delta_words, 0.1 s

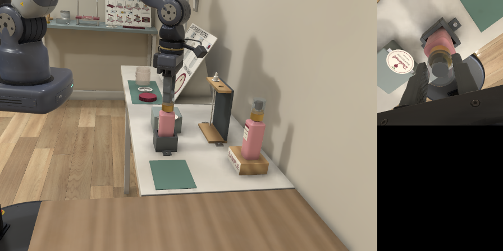R -28 305 921, 0 100 0, -18 0 -98, 33. Base. Camera 464, 3 39 92, 100 -9 0

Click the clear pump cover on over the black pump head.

R down 2 open 12 B500500500
